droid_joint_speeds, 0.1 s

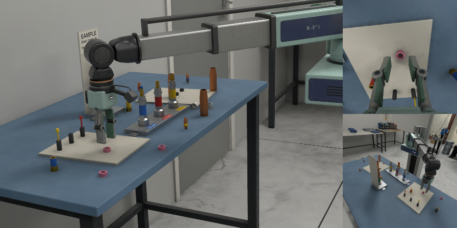R joints -46 89 156 189 0 -89 47, 606 581 894, 0 0 -100, 2 100 0, 35. Torso joints 651. Camera -205 1782 1388, 43 -85 -29, -90 -44 -5

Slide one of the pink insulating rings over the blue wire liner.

[0.00, -0.07, 0.001, 0.000, 0.00, 0.07, 0.00, 0.63, 0.000]
